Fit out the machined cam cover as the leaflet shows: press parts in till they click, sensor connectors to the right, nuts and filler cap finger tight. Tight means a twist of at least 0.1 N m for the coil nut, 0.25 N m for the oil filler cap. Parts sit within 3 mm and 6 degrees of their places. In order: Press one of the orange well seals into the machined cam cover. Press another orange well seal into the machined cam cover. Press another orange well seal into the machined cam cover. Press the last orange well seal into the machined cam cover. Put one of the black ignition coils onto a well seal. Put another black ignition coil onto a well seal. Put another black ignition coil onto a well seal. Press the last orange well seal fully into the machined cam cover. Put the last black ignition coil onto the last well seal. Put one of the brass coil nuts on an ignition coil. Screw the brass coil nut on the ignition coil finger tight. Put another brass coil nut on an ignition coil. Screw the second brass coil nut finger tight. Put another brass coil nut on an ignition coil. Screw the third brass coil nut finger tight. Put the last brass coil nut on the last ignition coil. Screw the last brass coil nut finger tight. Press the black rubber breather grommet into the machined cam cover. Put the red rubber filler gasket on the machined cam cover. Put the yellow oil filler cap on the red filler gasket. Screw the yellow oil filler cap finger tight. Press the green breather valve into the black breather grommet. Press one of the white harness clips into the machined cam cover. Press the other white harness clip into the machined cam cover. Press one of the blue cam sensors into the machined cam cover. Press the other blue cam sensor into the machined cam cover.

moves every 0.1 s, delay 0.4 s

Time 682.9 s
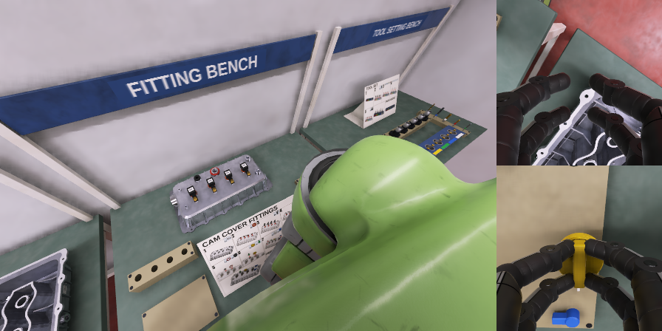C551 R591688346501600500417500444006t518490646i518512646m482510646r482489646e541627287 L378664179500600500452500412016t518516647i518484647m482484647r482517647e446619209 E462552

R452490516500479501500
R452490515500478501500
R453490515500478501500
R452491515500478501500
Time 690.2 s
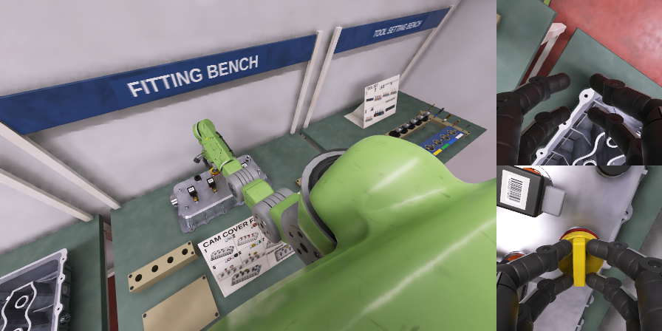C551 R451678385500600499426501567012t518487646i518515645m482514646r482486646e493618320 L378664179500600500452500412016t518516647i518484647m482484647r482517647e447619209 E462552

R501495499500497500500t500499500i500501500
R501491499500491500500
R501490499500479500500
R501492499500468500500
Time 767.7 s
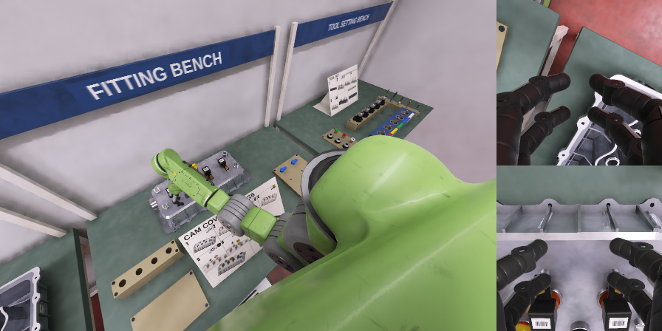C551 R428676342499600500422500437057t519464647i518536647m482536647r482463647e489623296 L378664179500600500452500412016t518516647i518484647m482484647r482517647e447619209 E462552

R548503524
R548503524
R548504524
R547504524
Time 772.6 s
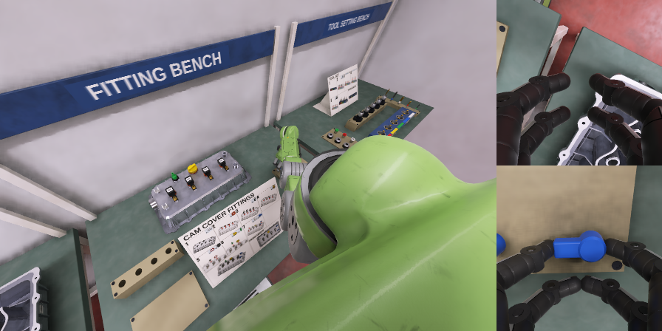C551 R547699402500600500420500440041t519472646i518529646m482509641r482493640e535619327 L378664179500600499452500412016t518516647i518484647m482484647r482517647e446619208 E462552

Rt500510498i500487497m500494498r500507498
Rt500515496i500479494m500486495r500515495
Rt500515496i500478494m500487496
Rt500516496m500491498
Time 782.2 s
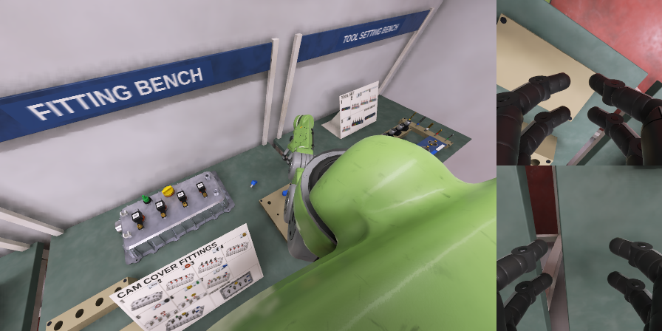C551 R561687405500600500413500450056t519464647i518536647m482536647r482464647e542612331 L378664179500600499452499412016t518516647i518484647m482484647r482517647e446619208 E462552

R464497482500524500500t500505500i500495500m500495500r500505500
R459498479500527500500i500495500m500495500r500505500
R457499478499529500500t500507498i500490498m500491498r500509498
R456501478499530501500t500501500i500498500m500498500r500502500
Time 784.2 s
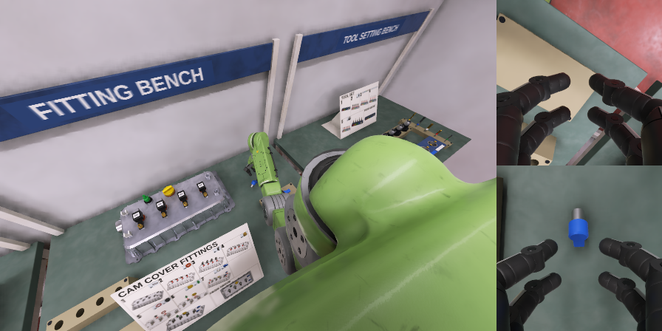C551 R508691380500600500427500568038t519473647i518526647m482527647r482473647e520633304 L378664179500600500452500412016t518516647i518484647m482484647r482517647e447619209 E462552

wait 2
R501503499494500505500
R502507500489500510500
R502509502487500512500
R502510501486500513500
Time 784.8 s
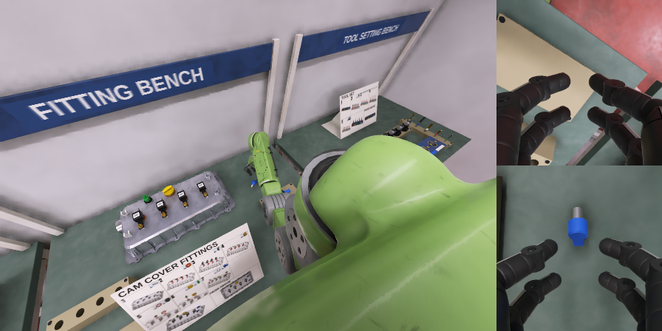C551 R508691381500600500427500568038t519473647i518526647m482527647r482473647e520633305 L378664179500600500452500412016t518516647i518484647m482484647r482517647e447619209 E462552

R502509501487500513500
R502508501488500511500
R501504500493500507500
hold
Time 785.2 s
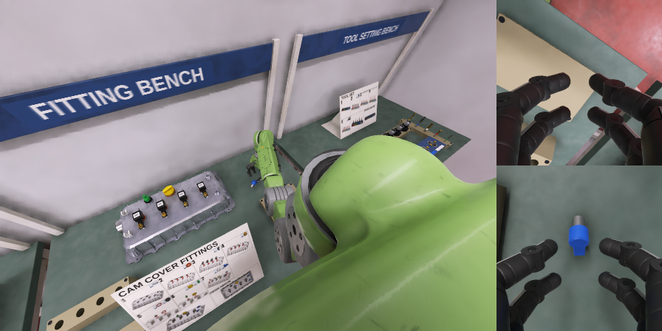C551 R508694381488598486426501568038t519473647i518526647m482527647r482473647e522630313 L378664179500600500452500412016t518516647i518484647m482484647r482517647e447619209 E462552

hold
R500498498
R500500498
R500505498
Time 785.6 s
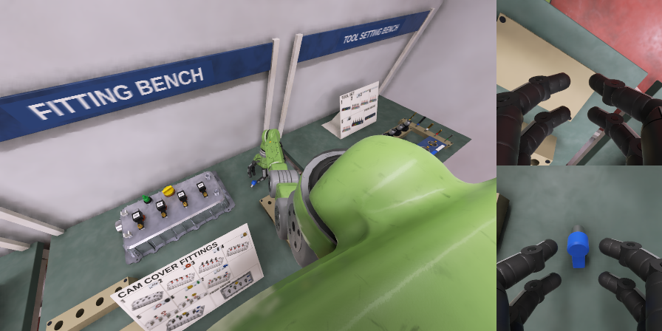C551 R508697381473591470426500568038t519473647i518526647m482527647r482473647e526624324 L378664179500600500452500412016t518516647i518484647m482484647r482517647e446619208 E462552

R500510497
R501512497
R501511498
R500510499
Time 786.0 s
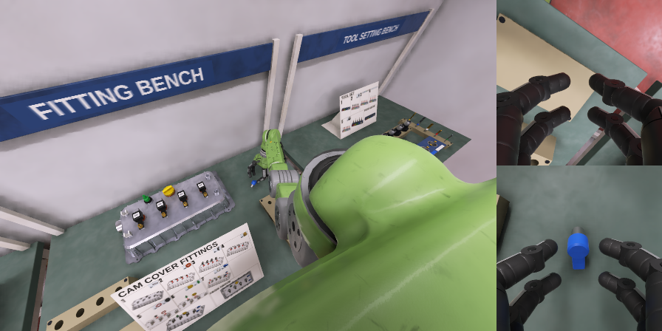C551 R508697381472591470426500568038t519473647i518526647m482527647r482473647e526625324 L378664179500600500452500412016t518516647i518484647m482484647r482517647e447619209 E462552

R500509499
R500505499
hold
hold
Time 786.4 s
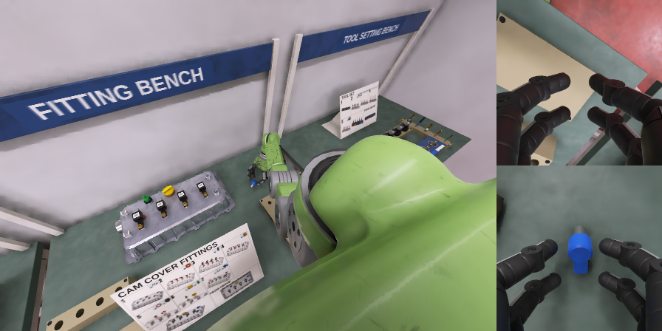C551 R508702380472591470426500568038t519473647i518526647m482527647r482473647e526626324 L378664179500600500452500412016t518516647i518484647m482484647r482517647e447619208 E462552

Rt500503500i500497500m500497500r500503500
Rt500508500i500494500m500492500r500508500
Rm500490500r500505500
Ri500494500m500495500r500505500
Ri500497500r500502500
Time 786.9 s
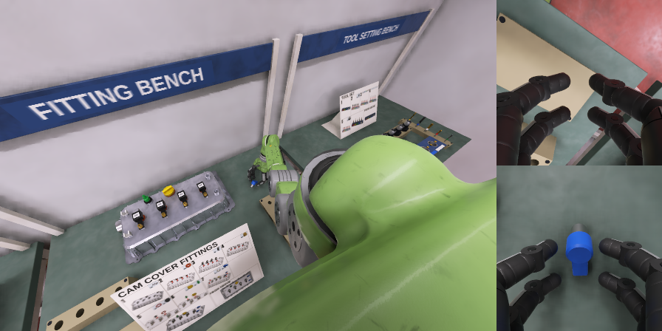C551 R508705380472591470426500568038t519473647i518526647m482527647r482473647e526626325 L378664179500600500452500412016t518516647i518484647m482484647r482517647e447619208 E462552

Rt500506498i500491497m500493497r500509497
Rt500513495i500481492m500482493r500519493
Rt500518492i500475488m500476489r500524489
Rt500517493i500477490m500483492r500517492
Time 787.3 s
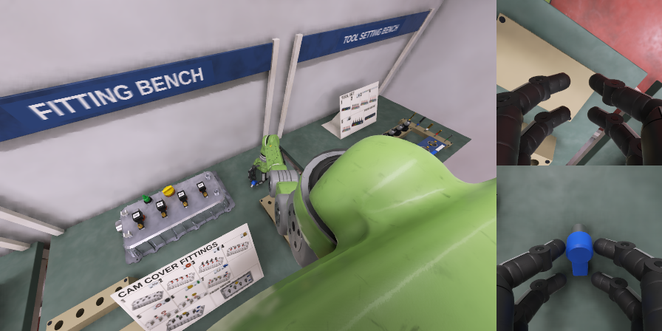C551 R508705380472591470426500568024t519481647i518521647m482519647r482479647e526626325 L378664179500600500452500412016t518516647i518484647m482484647r482517647e447619208 E462552

R500495499t500516494i500478491r500514494
R500490499t500515495i500479492m500486494
R501483499t500514494i500480492m500487494r500513494
R501479498t500513495i500481493m500488495r500511495
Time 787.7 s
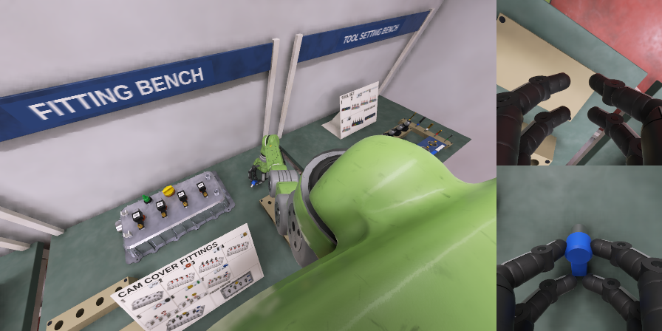C551 R508705380472591470426500568019t519483646i518517646m482510643r482490643e526626324 L378664179500600500452500412016t518516647i518484647m482484647r482517647e447619208 E462552

R500479499t500512495i500483493m500489495r500510495
R500482499t500511496i500484494m500490496r500509496
R500489499t500510496i500485494m500492496r500508496
R500496499t499509496i500486495m500493497r500506497
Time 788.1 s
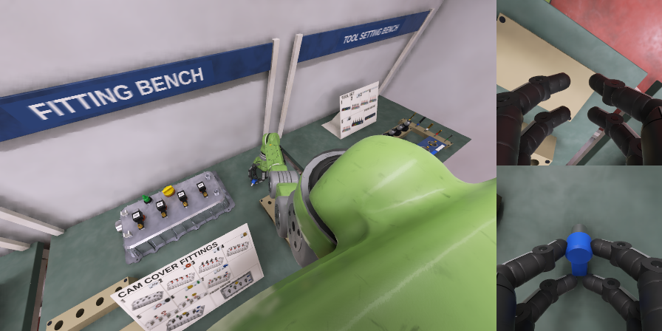C551 R508701380472591470426500568018t519483646i518517646m482510644r482490644e526626323 L378664179500600499452500412016t518516647i518484647m482484647r482517647e447619208 E462552

Rt499509497i500487496
Rt500508497i500488496m500494498r500505498
R500497499t500509496i500487495m500493497r500506497
R500488499
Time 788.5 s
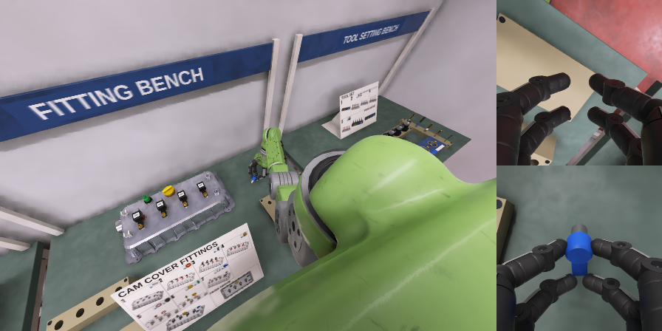C551 R508694380472592471426500568019t519483646i518518646m482510644r482490644e526625322 L378664179500600500452500412016t518516647i518484647m482484647r482517647e447620209 E462552

R499478498501501499500
R492469498502502496500t500510497i500486495m500492497r500507497
R482463497504502493500t500512496i500483494m500490495r500510496e488490491
R471465496507503490500i500483493m500489494r500511495
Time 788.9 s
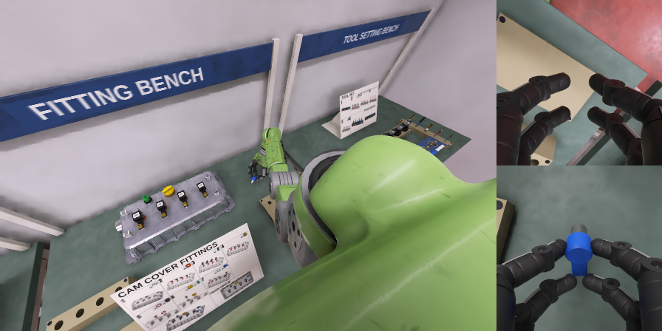C551 R508693380472591470426500568019t519483646i518518646m482510644r482490644e526625322 L378664179500600499452500412016t518516647i518484647m482484647r482517647e447619208 E462552

R463471495508504487500m500489495r500510496
R459474496509505486500t500510496i500485495m500491496r500509496
R458477496510506486500i500486495m500492496r500508496
R458481496510506486500t500509497i500487496r500507497
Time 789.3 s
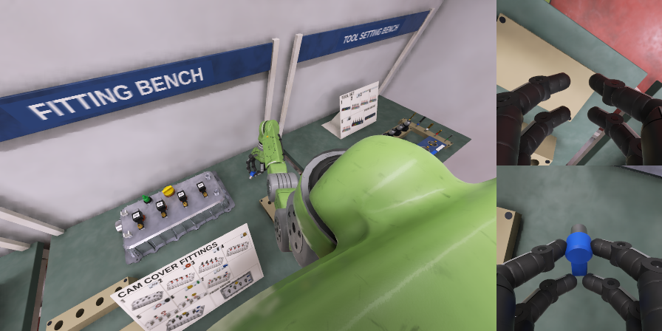C551 R504681380477594475428501569019t519483646i518518646m482510644r482490644e523622318 L378664179500600499452500412016t518516647i518484647m482484647r482517647e446620208 E462552

R457485496510505487500m500493497
R455490496509505489500
R455495496509505491500i500488496r500506498
R456499496508505492500t500508497m500494497r500505498
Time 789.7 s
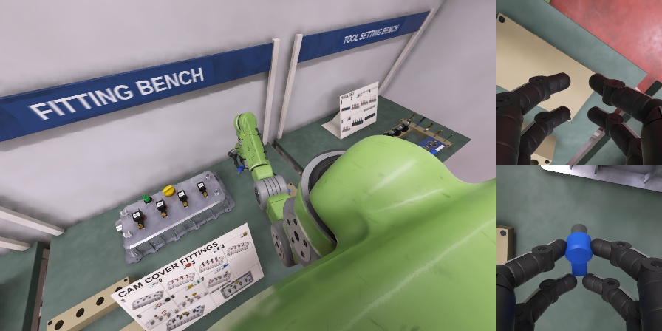C551 R488670379496599490435506575019t519483646i518518646m482510644r482490644e512621313 L378664179500600499452500412016t518516647i518484647m482484647r482517647e447620209 E462552

R456500496508505493500i500489496
R457500497508505493500i500490496m500495498r500504498
R461501497508504494500t500507497
R472504497506503496500
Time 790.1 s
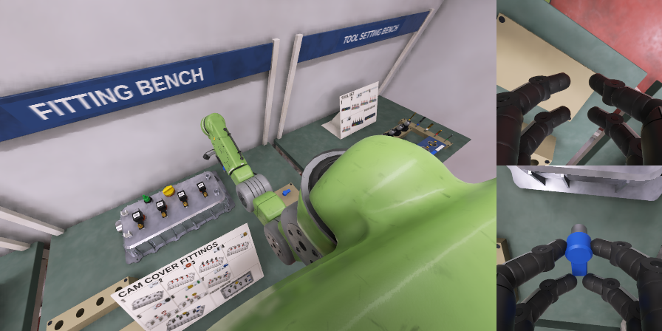C551 R468665379514599503442506581019t519483646i518518646m482510644r482490644e499619312 L378664179500600499452500412016t518516647i518484647m482484647r482517647e447620209 E462552

R485507498504502498500
R495505499t500509497i500487496m500492497r500507497
Rt500511496i500485495m500490496r500509496
R502499500m500490495
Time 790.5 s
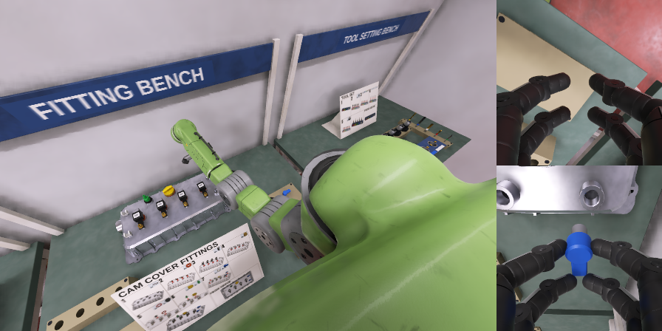C551 R450666378527596513449503586019t519483646i518518646m482510644r482490644e485615313 L378664179500600500452500412016t518516647i518484647m482484647r482517647e447620208 E462552

hold
Rt499510496i500486495m500491495
hold
R501502499t500509497i500487496m500492496r500508497
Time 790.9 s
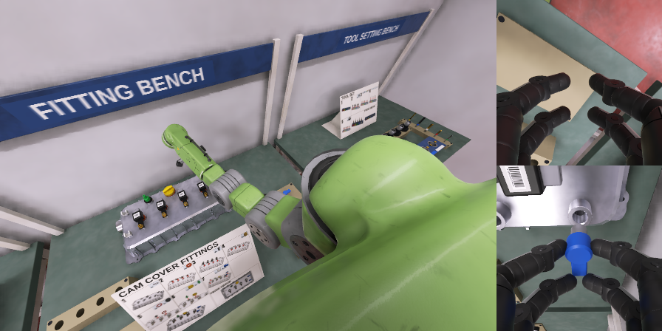C551 R445668377529594515451501587019t519483646i518518646m482510644r482490644e482615313 L378664179500600500452500412016t518516647i518484647m482484647r482517647e447620209 E462552

R500508499501499501500
R500512499
R501511499
R501507500
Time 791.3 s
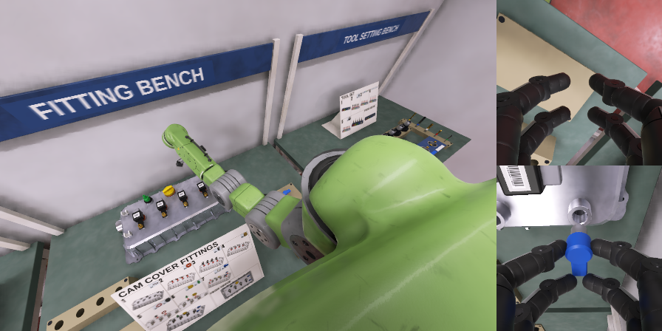C551 R445668378529595515451501587019t518483646i518518646m482510644r482490644e482615313 L378664179500600500452500412016t518516647i518484647m482484647r482517647e447620209 E462552

R501503499t500508497i500488496r500506497
R501500499i500489496m500493497
hold
hold
